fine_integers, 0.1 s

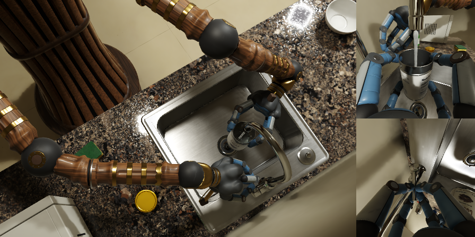R 884 336 1034, 40 64 -66, -82 57 5, 8, tips 0 -18 179, 13 -1 177, 1 10 178, -12 5 178. L 736 407 1009, 34 -93 -17, -62 -36 70, 105, tips 0 64 179, 60 -2 178, 2 -61 179, -61 2 179. Camera 836 60 2300, -20 14 -97, 53 85 1
88380,33605,103411,-10737,20961,5453,826,0,-1801,17855,1297,-100,17705,103,984,17755,-1185,545,17836,73620,40695,100920,17733,-3882,8206,10538,0,6400,17866,5980,-151,17849,210,-6098,17859,-6148,204,17863

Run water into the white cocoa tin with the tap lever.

88391,33459,103567,-10757,20920,5496,0,-200,-301,17056,-402,-802,16606,146,-850,16513,815,-6,16535,73629,40671,100972,17730,-3883,8209,9069,0,5751,17780,5073,723,17649,-671,-4995,17658,-5043,-680,17661
